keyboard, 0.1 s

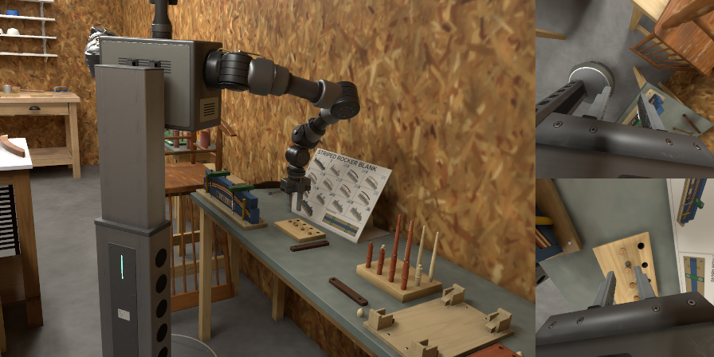R 131 583 1675, 0 100 0, 88 0 47, 33. L -475 359 2012, 0 100 0, 66 0 75, 48. Base. Camera 667, 1 27 96, 100 -5 0

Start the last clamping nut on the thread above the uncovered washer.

R> d2 f5 s1 q1
